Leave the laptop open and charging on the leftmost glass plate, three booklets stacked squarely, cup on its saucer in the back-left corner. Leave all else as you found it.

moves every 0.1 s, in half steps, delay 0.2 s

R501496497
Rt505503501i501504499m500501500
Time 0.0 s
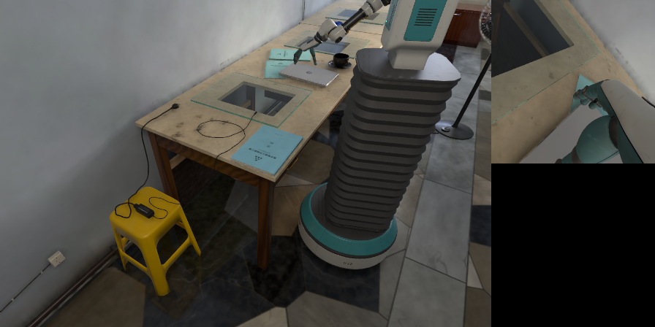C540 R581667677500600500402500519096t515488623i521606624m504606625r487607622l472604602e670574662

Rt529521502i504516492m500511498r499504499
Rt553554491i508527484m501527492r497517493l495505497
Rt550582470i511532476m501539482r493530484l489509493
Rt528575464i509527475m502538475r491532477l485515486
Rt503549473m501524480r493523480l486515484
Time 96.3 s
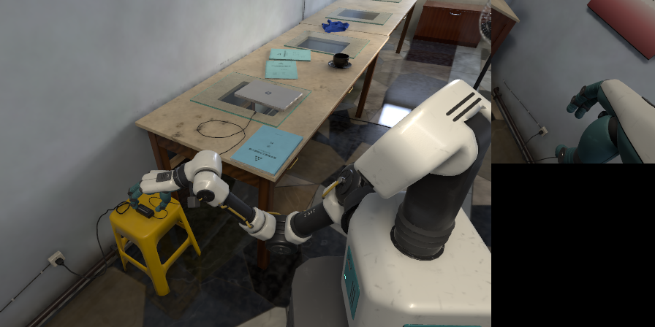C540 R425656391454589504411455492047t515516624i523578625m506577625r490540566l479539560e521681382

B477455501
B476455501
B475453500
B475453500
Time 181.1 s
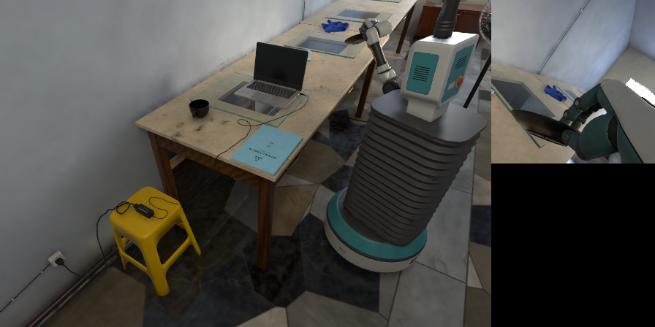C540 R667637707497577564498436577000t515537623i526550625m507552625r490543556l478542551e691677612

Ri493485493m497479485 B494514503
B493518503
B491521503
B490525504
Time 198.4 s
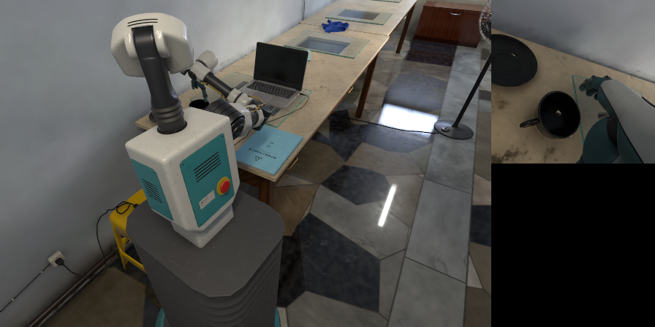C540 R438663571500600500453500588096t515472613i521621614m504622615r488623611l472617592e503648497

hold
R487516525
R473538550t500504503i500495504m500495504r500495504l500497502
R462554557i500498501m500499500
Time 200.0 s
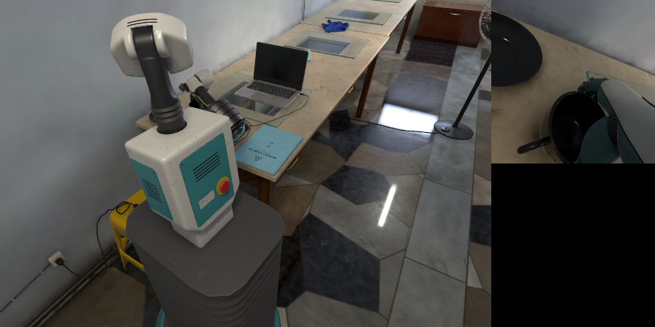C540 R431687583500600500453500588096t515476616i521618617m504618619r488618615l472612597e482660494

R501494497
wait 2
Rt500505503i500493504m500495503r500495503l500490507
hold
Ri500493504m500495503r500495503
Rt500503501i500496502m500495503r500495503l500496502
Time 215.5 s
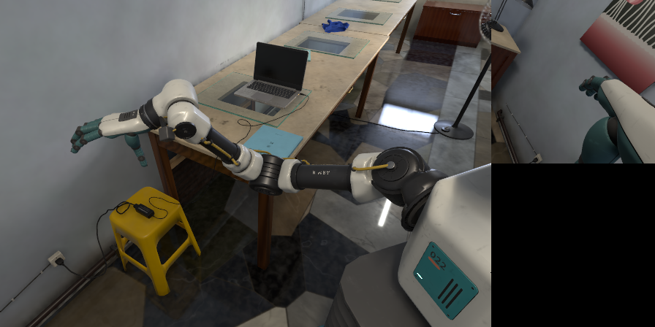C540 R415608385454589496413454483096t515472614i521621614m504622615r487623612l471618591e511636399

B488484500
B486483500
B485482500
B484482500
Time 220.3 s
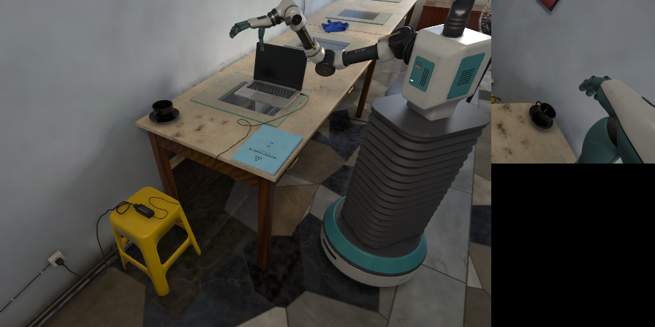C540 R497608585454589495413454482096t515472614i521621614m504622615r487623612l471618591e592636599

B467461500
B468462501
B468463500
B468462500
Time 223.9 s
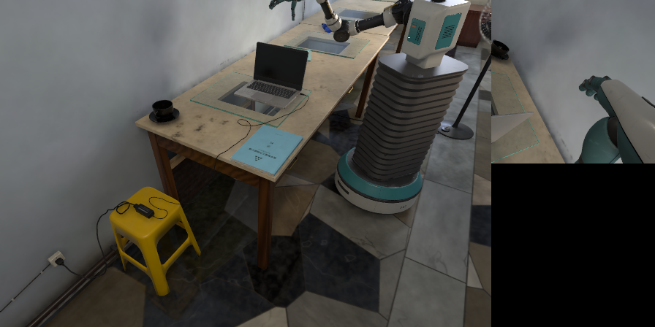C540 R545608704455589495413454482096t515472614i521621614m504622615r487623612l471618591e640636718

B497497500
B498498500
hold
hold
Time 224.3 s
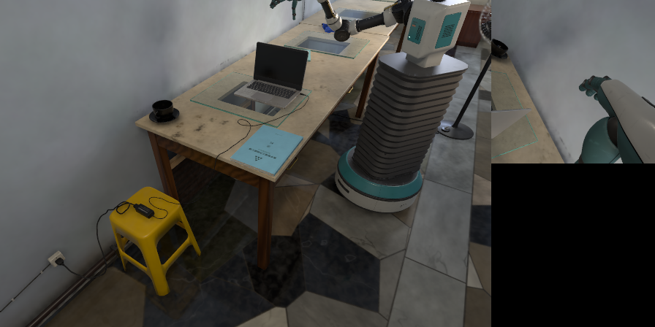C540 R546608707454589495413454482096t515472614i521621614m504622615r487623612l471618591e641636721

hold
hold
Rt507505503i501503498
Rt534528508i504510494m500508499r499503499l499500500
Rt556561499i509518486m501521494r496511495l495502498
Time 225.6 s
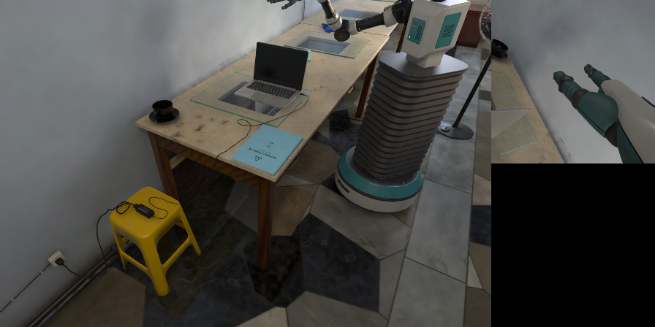C540 R546608707454589495413454482051t571586587i534646593m506657598r478645598l452622584e641636721

R456596528494510494500i499490509m500486513r501493506l501494505
R457602529495510496500i498486511m500482513r501495503l501495503
R464602532496510498500i497481512m500479513r501495503l501495503
R472602534496510498500i499492506m500489507r501494503l501495503
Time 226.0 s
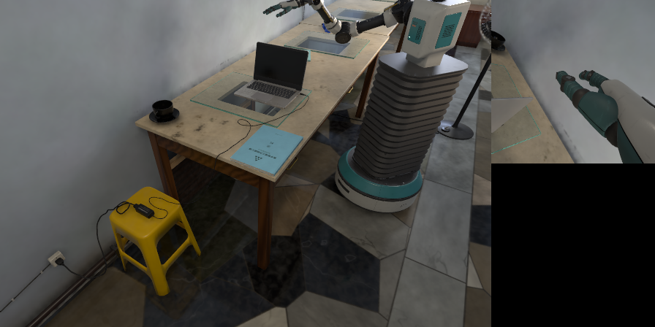C540 R540622711457590494411456487036t569587587i533634606m506642613r479633610l454612596e643639721

R477606535498510497500i499491504m500492504r501493503l502494503
R483606537498510497500i499496502r501492503l502494502
R489608535499510498500i500499500m500498501r499509492l498509492
R495608536501510497500t498502499i499495502m500494503r500500499l498506495
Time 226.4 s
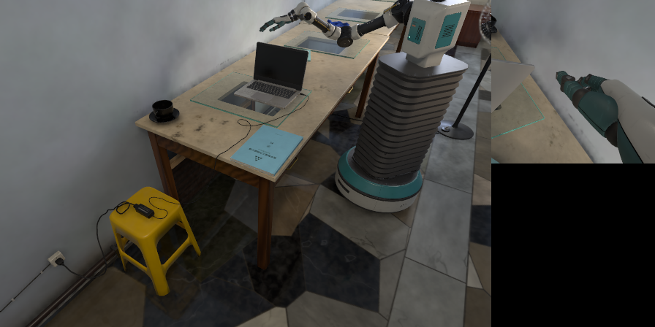C540 R533644718459591495409458494020t569587587i531619616m506626623r480622617l457601603e647645721

R500608538501510497500t497502499i499492503m500491504r501493503l500498500
R506606539501510497500t497502499i499490504m500489504r502485507l502491505
R513608539503510498500t500499500i500502499m500504498r500495502l501494503
R516604540503510498500t503498501l501497501
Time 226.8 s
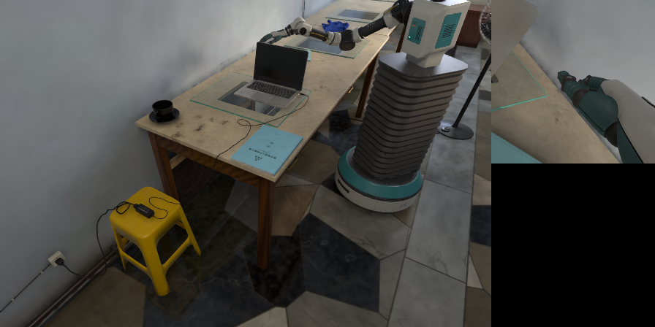C540 R532669727461592497408461502008t566590586i529610619m505616627r481616619l457601601e652651720

R522604538503508498500t503498501l500499500
R526602538503508498500r500501500
R522574527503506498500i500501500
R513532513
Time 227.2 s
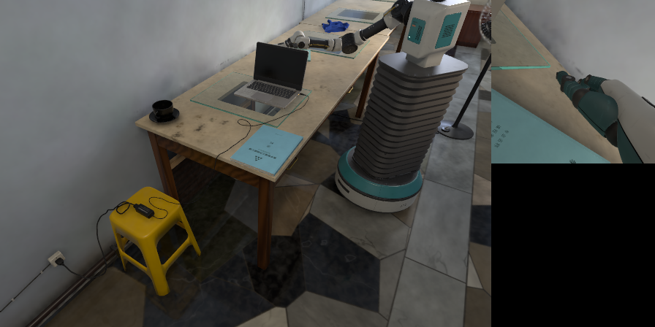C540 R535688734462593501408462506017t569588587i530615617m505623624r481616618l457599602e655654719

hold
R503496498
hold
hold
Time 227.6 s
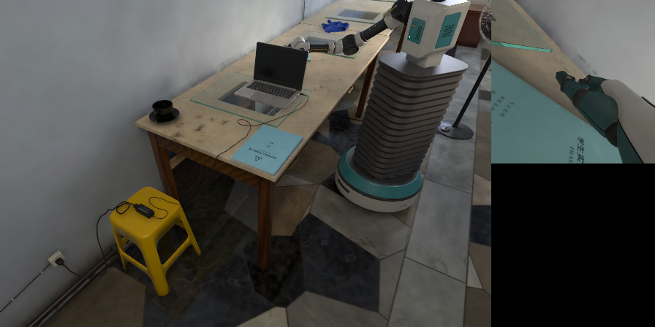C540 R537695737463593503407463507017t569587587i530616617m505623624r481617619l457599602e656656718

R503518498
R503540498
R508546495
R513532494
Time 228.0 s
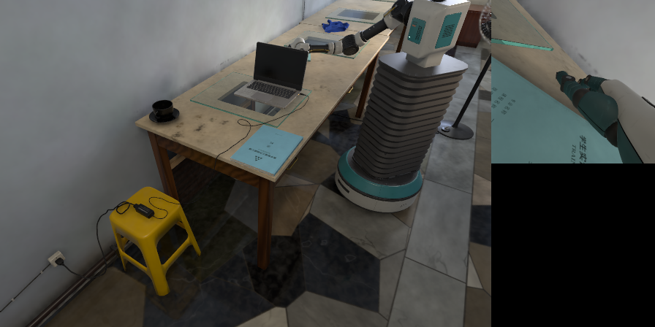C540 R537698737463593503407463507017t569587587i530616617m505623624r481617619l457599602e656656718

R522518491
R535504488
R555498479
R573498473
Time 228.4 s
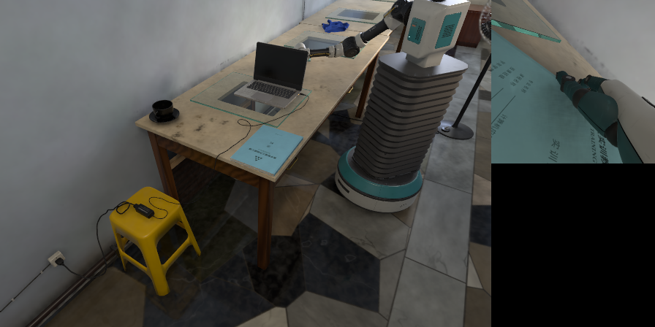C540 R541705736463593503408462507019t569587587i530617617m505625623r481617618l457599602e659660717

R583498467
R585498466i500497501r500498501
R585498466m500498501
R583498467i501497502r501497501
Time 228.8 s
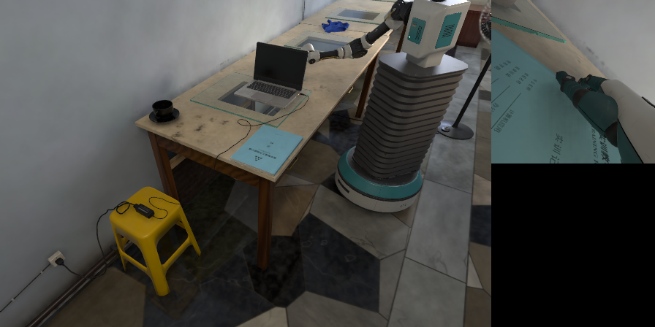C540 R553705731462593503408462507019t569587587i530618616m505625624r481618618l457599602e672663724

R585498466
R583498467
R584500468i500497501
R584500468
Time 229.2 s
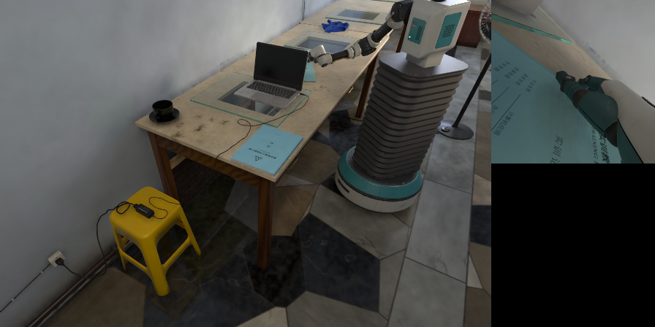C540 R572705723462593503408462507018t569587587i531617617m505624624r481616618l457599602e691662734

R583500467m501499501
R583500467
R583500467
R584500468
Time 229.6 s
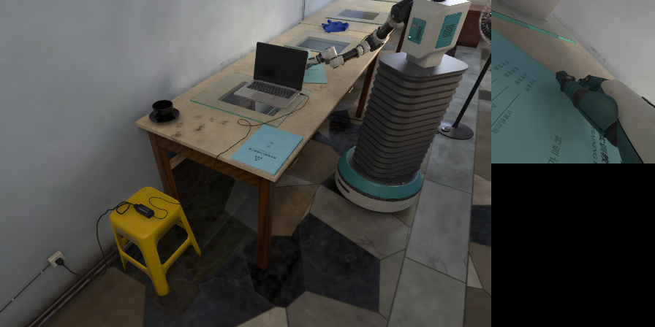C540 R588705717462593503408462507018t569587587i531616617m506624624r481616618l457599602e703658741

R584500468i499497501
R578498470m500498500
R553498479r500499501
Rm499498500
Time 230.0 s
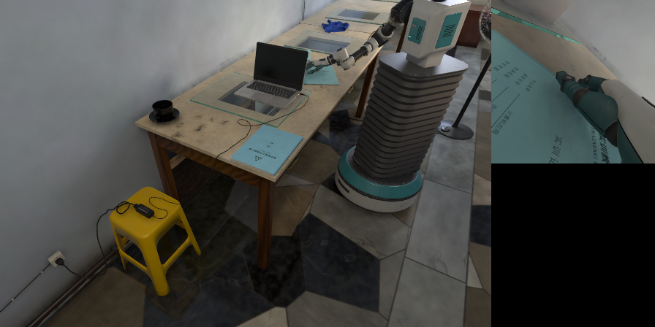C540 R602705712462592503408462507018t569587587i530616617m506624624r481616619l457599602e712654744

Rr500501500
Rm499500500
R499500498m500501500
Ri501499501
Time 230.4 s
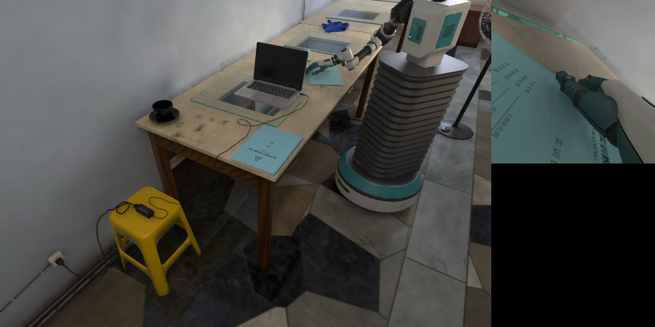C540 R607704710462593503408462507016t569587587i530615617m505623624r481616619l457599602e716652745

hold
hold
R496500498 B500501499
B499502498
R493498497 B499503497
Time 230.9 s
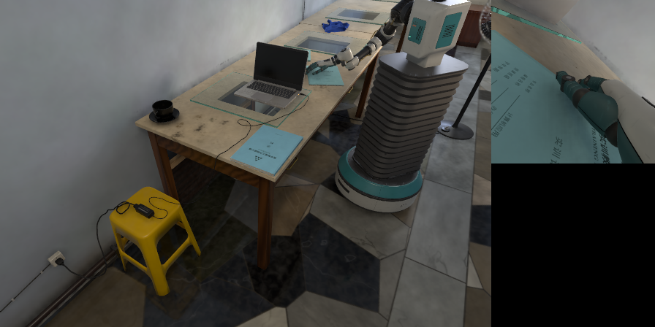C540 R607705710463593503408462507017t569587587i530616618m506624624r481616619l457599602e716652745

R492498498i500499500 B498504497
R487498499500498500500 B498505496
R485498498 B497505495
R485498498500496500500m499498501 B497506493
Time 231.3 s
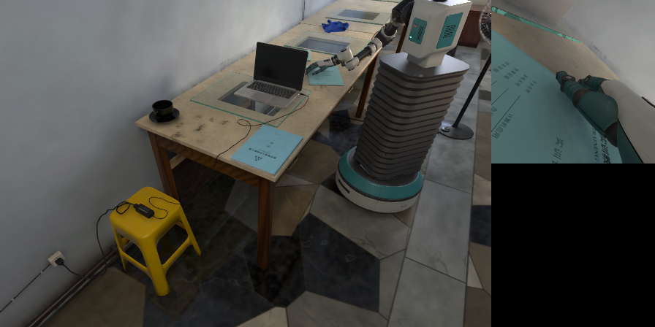C540 R607705710463593503408462508018t569587587i530616617m506625624r481617619l457599602e717653743

R482498497 B497507492
R480498498502496499500 B497509492
R477498498i500500501m500498501 B496509492
R476498499500496500500 B496510491
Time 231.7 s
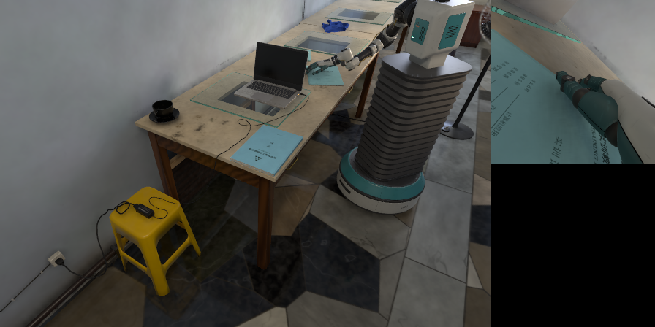C540 R607705710462593503408462508018t569587587i530616617m505625624r481617619l457599602e719654740

R474498500500496500500 B496511489
R471498499500494500500i500499500 B496512489
R468498499i500500499m500498502 B495512488
R468498499500494500500 B494513488
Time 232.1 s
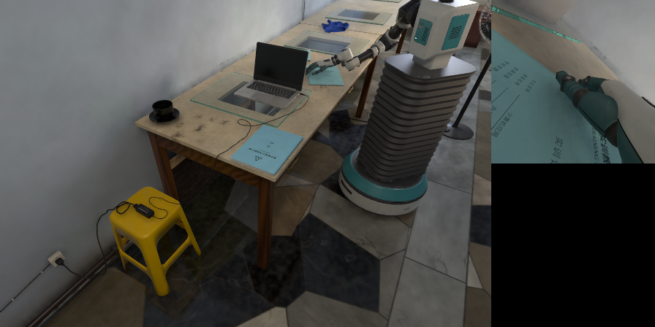C540 R607705710462593503408462508018t569587587i530616618m505624624r481617619l457599602e722658734

R467498500500494500500m500498501 B494513487
R467498500500494500500m500497501 B494514487
R464498499499494498500 B495514486
R464498499501494497500 B494515485
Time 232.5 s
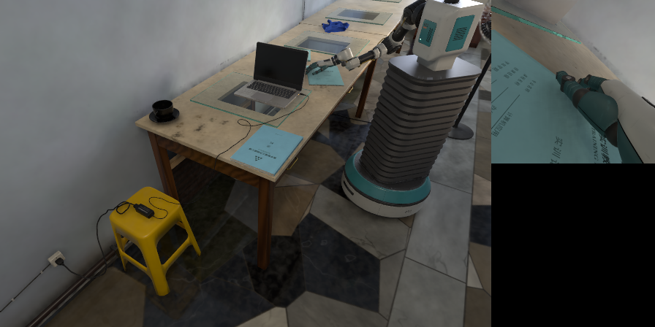C540 R607705710462592503408462507018t569587587i530616617m505624624r481617619l457599602e724660729

R462498500502494499500m500497501 B494515485
R461498501500494500500 B493516485
R462498500500494500500 B494516485
R460498500500494500500 B493517484
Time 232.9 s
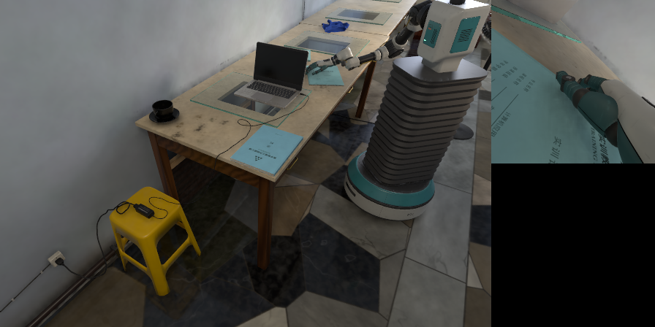C540 R607705711462593503408462507018t569587587i530616617m506624624r481617619l457599602e726663721

R461498498500494500500 B494516484
R460498500500494500500 B493516484
R460498500500494500500m499497501 B493517484
R460498500502494499500 B493517484
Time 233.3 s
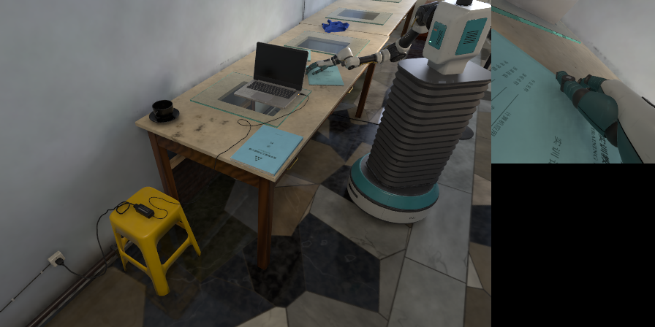C540 R607705711462592503408462507018t569587587i530616617m506624624r481617619l457599602e727666712

R461496498501494497500 B494516484
R460498500499494498500 B494516484
R461498501500494500500 B493516484
R462498500500494500500 B493516485
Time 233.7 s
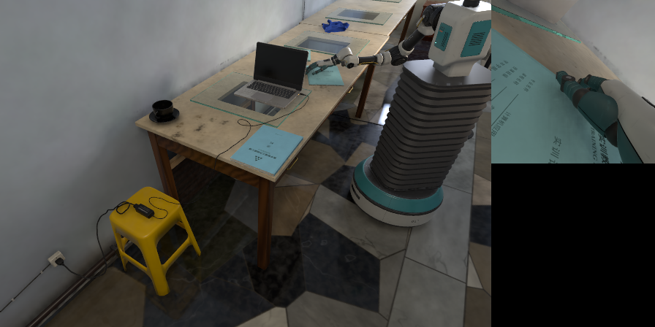C540 R606705711463593503408462507017t569587587i530616617m506623624r481617619l457599602e726668700

R462498500500494500500 B493516485
R464498499500496500500 B494516485
R465498501500496500500 B494515485
R465498501501494497500 B494515486
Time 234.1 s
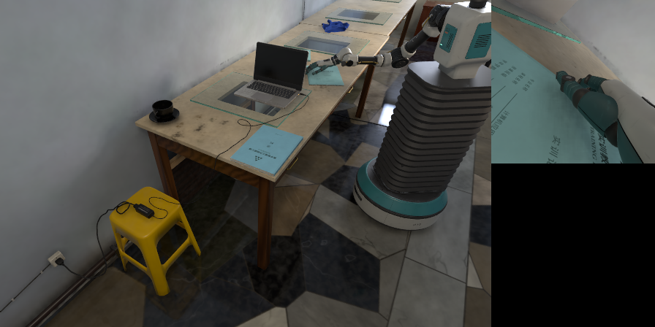C540 R607705711462592503408462507018t569587587i530616617m506624624r481617619l457599602e726669694

R465496501499494498500 B494514486
R468496499500496500500 B495514487
R469498500500496500500 B495513487
R471498499500496500500m499497502 B495513488
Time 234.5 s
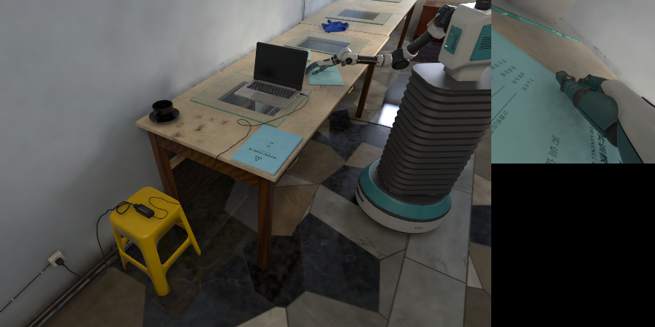C540 R607705711462593503408462508018t569587587i530616617m506624624r481617619l457599602e724668685

R474496500500496500500 B495511489
R474496500500496500500 B496511490
R476498499501496497500 B496510490
R478498499501496497500 B496510491
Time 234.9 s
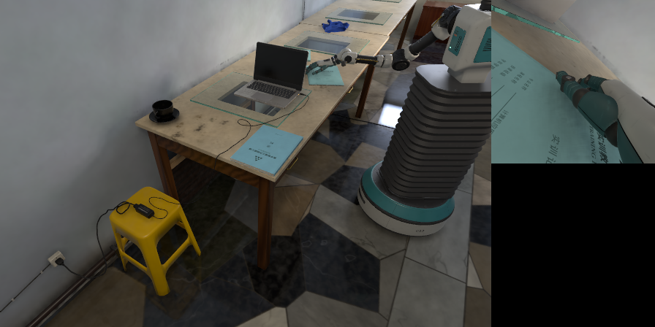C540 R607705711462592503408462508018t569587587i530616617m505624624r481617619l457599602e722667681

R481498500 B496508492
R483498499500498500500 B497508493
R486498500500498500500 B497507493
R487498499m500498501 B498506494
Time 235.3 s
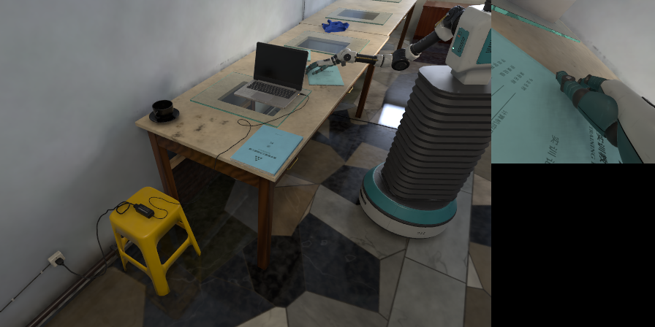C540 R607705711462593504408462508017t569587587i530616617m505624624r481617619l457599602e720665676

R489498497499498498500 B498505495
R490498499 B498504496
B498503497
R497498499 B499502498
